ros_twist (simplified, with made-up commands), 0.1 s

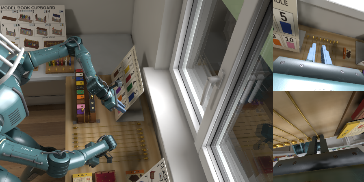R 395 -100 16, -70 -12 -71, 17 -99 0, 10. L 593 104 211, 64 9 -76, 17 -99 2, 17. Base. Camera 576 -943 1349, 5 72 -69, 100 1 8

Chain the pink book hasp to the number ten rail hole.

right_twist: {linear: {x: -0.001, y: -0.002, z: 0.030}, angular: {x: 0.00, y: 0.00, z: 0.00}}
right_gripper: {position: 0.000}
left_twist: {linear: {x: 0.000, y: 0.000, z: 0.000}, angular: {x: 0.00, y: 0.00, z: 0.00}}
left_gripper: {position: 0.017}
cmd_vel: {linear: {x: 0.000, y: 0.000}, angular: {z: 0.00}}
